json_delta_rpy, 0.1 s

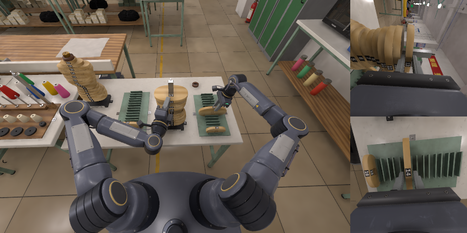R 577 -281 92, 0 26 -97, 100 0 0, 26. L 471 16 287, 97 -26 0, 0 0 100, 19. Base. Camera 45 -3 788, 56 -2 -83, -3 -100 0

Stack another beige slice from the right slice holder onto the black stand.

{"right": {"grip": 0.00}, "left": {"grip": 0.29}}
